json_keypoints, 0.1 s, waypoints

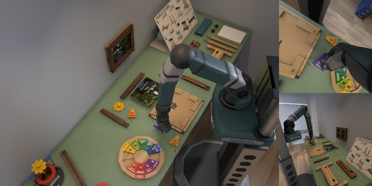R 405 31 68, 45 -40 -80, -60 52 -60, 0, tips 17 40 124, 18 62 109, 6 44 74. Base. Camera 362 811 1424, 11 -59 -80, -99 -14 -3
{"arm": {"points": [350.4, 78.5, 163.9, 410.7, 25.8, 74.0, 398.7, 36.3, 62.0], "thumb": [16.7, 40.0, 123.5], "index": [17.8, 61.5, 108.9], "middle": [6.2, 43.6, 74.1]}, "base": [0.0, 0.0, 0.000]}

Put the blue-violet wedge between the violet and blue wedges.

{"arm": {"points": [367.7, 111.6, 181.1, 411.4, 44.4, 91.2, 402.6, 57.8, 79.1], "thumb": [17.9, 45.7, 121.6], "index": [18.1, 59.8, 108.3], "middle": [6.2, 43.7, 74.1]}}
